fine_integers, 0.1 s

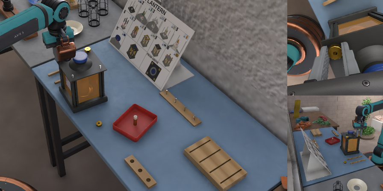R 559 -54 1018, 0 0 -100, 84 -54 0, 22. Base. Camera -427 -956 2105, 63 33 -70, 50 -86 4
55918,-5353,101780,27608,14987,62,2214,0,0,0

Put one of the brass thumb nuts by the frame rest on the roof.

55886,-5416,101670,30748,6393,42,17,-4,-13,-1
